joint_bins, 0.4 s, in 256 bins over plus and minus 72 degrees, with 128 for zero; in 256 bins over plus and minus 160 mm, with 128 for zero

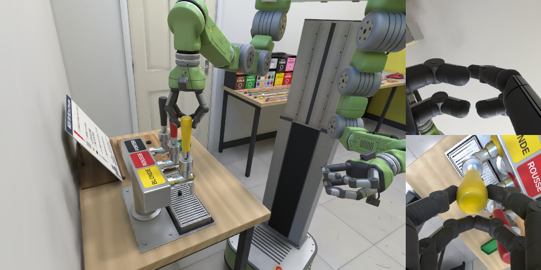R joints -12 36 53 29 106 164 165, 626 -83 357, 0 0 -100, 67 -74 0, 24, tips 18 -21 146, 18 19 145, -18 5 140, -18 -5 140. L joints 40 -15 8 116 93 -78 -154, 522 281 285, 92 -36 -16, 40 85 35, 0, tips 0 0 147, 18 -11 108, -18 -11 108, -18 11 108. Torso joints 833. Base. Camera 1010 352 605, -64 -62 -45, -71 70 4

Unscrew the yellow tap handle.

129 132 128 121 138 117 96 19 129 132 127 128 125 127 128 127 129 128 130 129 128 128 128 128 128 128 128 0 128 128 128 128 128 128 128 128 128 128 128 128 128 128 128 128
